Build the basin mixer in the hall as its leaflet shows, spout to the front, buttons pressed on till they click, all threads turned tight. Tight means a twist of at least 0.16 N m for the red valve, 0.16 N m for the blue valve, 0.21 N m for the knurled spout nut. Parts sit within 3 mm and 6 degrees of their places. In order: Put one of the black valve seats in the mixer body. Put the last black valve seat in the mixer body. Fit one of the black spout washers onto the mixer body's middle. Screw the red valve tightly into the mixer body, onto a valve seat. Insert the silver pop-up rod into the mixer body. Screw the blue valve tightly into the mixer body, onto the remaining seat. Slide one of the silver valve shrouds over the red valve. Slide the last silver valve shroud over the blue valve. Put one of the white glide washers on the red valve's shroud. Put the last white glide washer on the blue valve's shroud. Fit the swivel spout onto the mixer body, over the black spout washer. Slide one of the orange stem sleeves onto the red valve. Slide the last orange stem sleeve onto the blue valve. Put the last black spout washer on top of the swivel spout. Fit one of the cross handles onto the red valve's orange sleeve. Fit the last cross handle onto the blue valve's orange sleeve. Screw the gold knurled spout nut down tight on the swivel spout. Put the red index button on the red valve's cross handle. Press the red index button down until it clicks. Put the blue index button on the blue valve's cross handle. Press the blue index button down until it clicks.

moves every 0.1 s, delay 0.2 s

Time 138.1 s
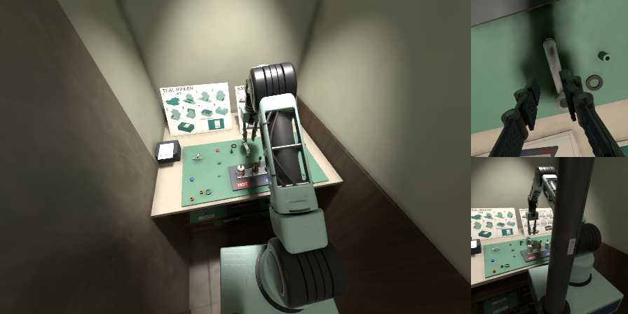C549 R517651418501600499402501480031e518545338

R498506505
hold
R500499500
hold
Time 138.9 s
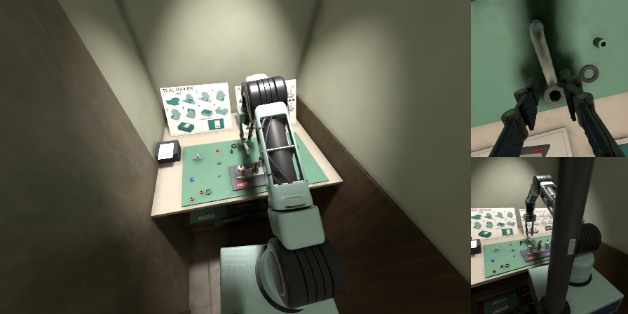C549 R515656421501600500402501480031e518550341

R500524500
R500519500
R500511500
R500505500
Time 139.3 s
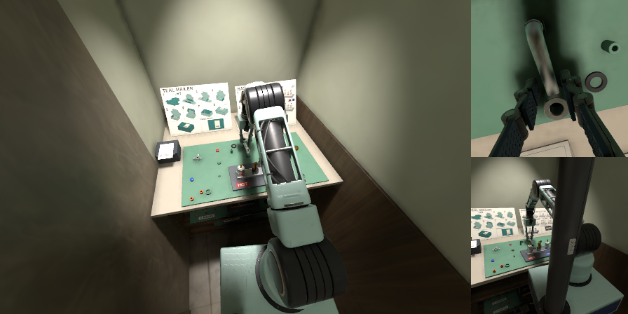C549 R516666421501600499402501480031e518555343

hold
hold
R500499500500500500478
hold
R500500500
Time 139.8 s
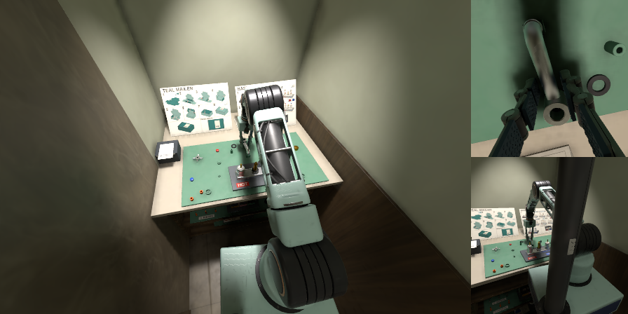C549 R515667421501600500402501480031e518556343

hold
hold
hold
hold
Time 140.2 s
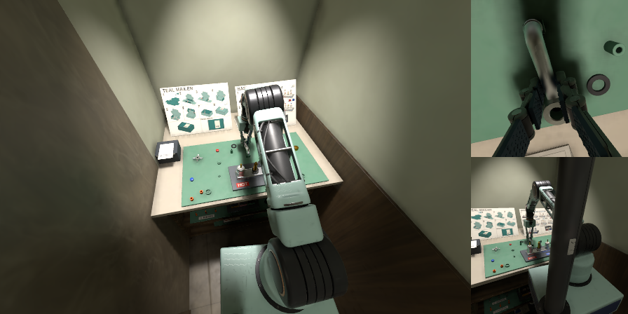C549 R515667421501600500402501480018e518556343

hold
R500490500
R500478500
R500463499
R501456495
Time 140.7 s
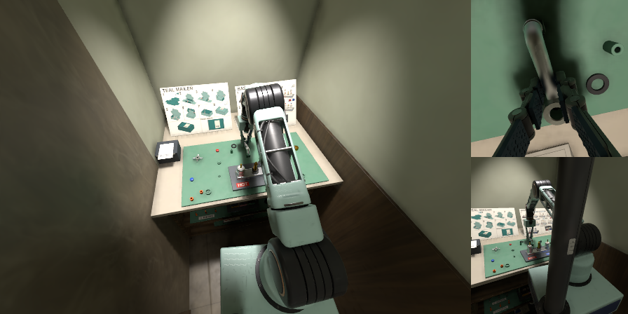C549 R515661421501600500402501480018e518553342

R503456484
R505461473
R507468464e499458470
R509474458499499500500
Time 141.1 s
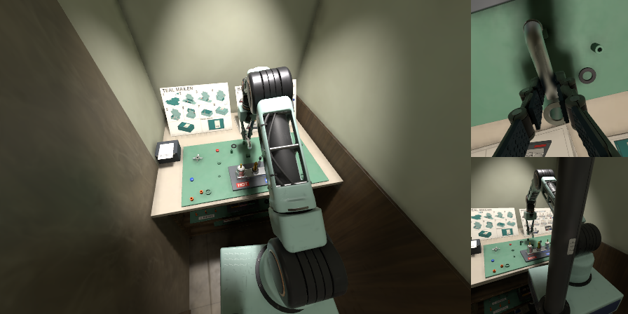C549 R517645414501600500402501480018e519539334

R509481455
R510484453
R509487452499499499500
R509490452
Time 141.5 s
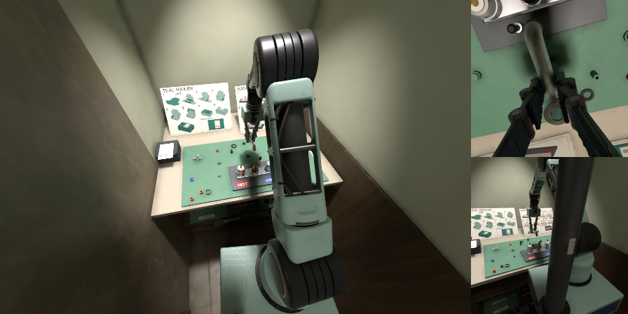C549 R521636395500600500402500479018e520522319

R509494451
R509497453
R509501454
R509505459499499500500
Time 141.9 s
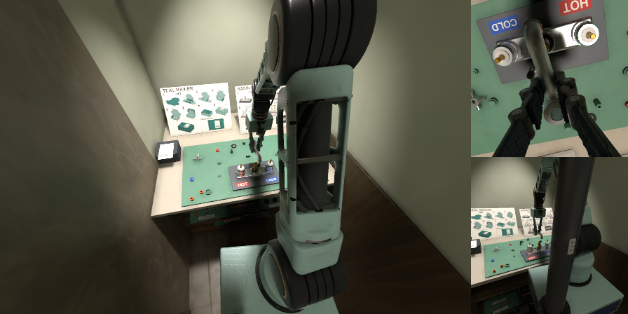C549 R525633372501600500402501478018e523511303

R506509472
R503511484
R501507494
hold
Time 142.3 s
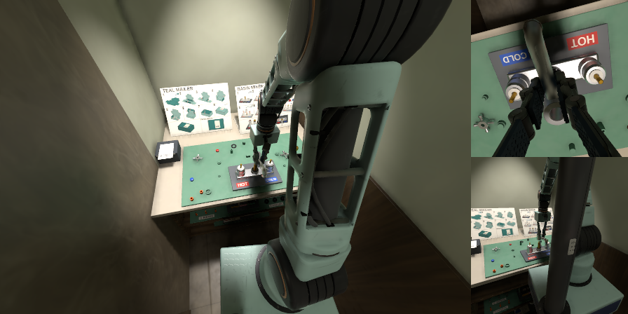C549 R527637361501600500403501477018e525507296

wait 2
R500500500
R500502500
R500504500
R500504500
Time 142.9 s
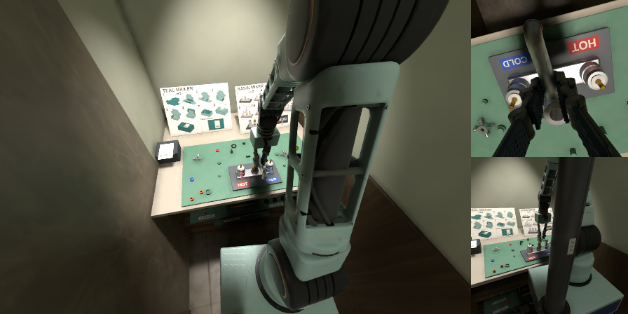C549 R527637361501600500403501477018e525507297

R500505500
R500505500
R500505500
R500504500
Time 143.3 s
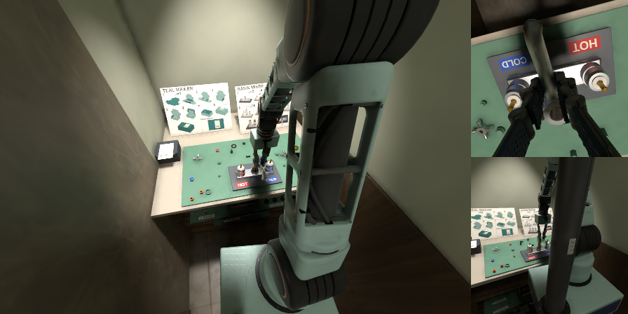C549 R527640361501600500403501477018e524508298

R500504500
R500503500
R500504500
R500505499
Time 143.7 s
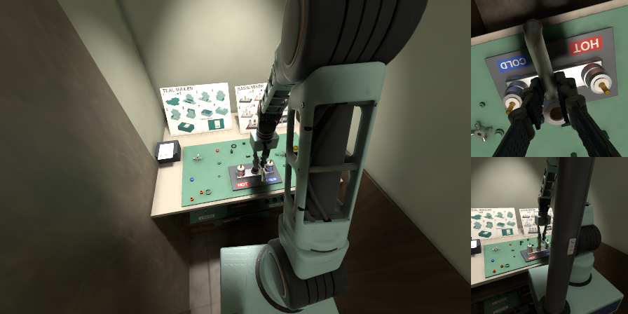C549 R527642361501600500403501477018e524509300

R500506500
R500505500
R500504500
R500504500
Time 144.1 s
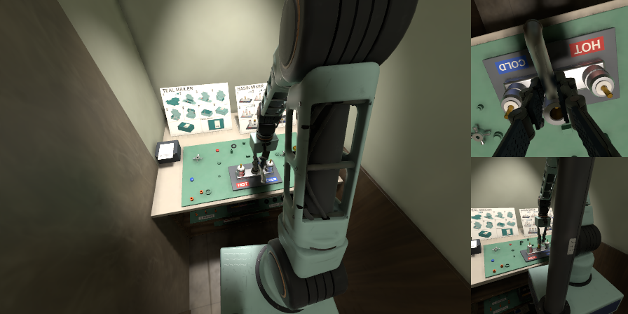C549 R527645361501600500403501477018e524510301

R500505500
R500505500
R500505500
R500505500
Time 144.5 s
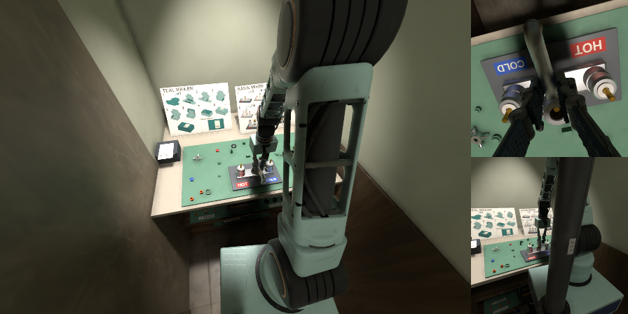C549 R527647361501600500403501477018e524511303

R500505500
R500505500
R500505500
R500505500
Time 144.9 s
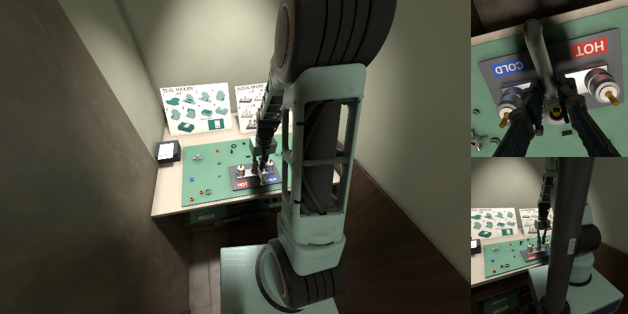C549 R527650361501600500403501477018e524512305

R500505500
R500504500
R500503500
R500503500
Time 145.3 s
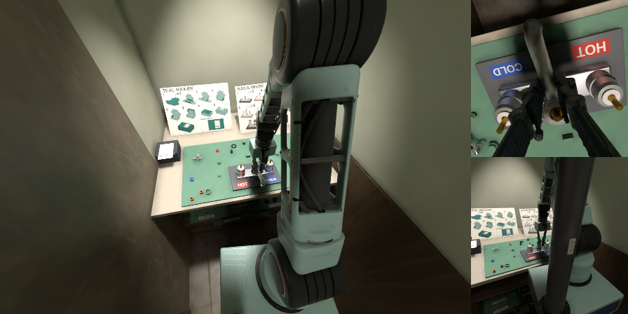C549 R527652361501600500403501477018e523513307

hold
hold
hold
hold
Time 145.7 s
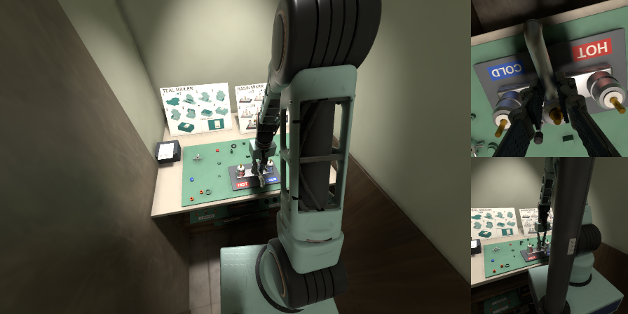C549 R527653361501600500403501477018e523513307

R500501500500500500512
hold
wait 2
R500493500
R500482500
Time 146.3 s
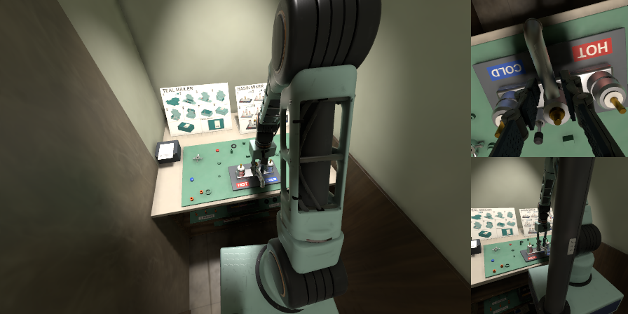C549 R527653361501600500403501477030e523513307

R499469499500498500500
R496458498500495500500
R488459496499491500497
R475469494499487500500
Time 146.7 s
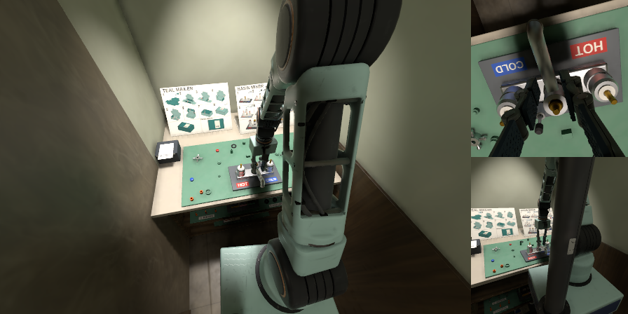C549 R527643360501600500403501475030e525508298

R463482492500484500500
R459494490500482500500
R458502489499482500500
R460507490499482500500
